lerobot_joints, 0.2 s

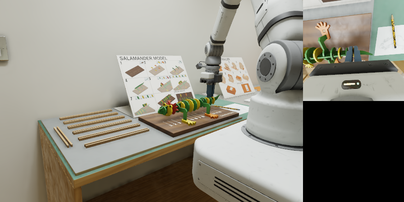R joints 36 32 112 -1 37 -34, 460 -289 86, -1 0 -100, -3 -100 0, 4. Torso joints 546. Base. Camera -97 521 293, 76 -61 -24, -62 -78 2
{"j1.pos": 35.7, "j2.pos": 32.1, "j3.pos": 111.5, "j4.pos": -0.6, "j5.pos": 36.6, "j6.pos": -33.6, "grip.pos": 4, "t1.pos": 545.7, "forward.pos": 0.0, "left.pos": 0.0, "turn_left.pos": 0.0}

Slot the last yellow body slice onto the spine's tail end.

{"j1.pos": 35.7, "j2.pos": 32.1, "j3.pos": 111.5, "j4.pos": -0.6, "j5.pos": 36.6, "j6.pos": -33.6, "grip.pos": 17, "t1.pos": 545.8, "forward.pos": 0.2, "left.pos": 0.0, "turn_left.pos": 0.0}
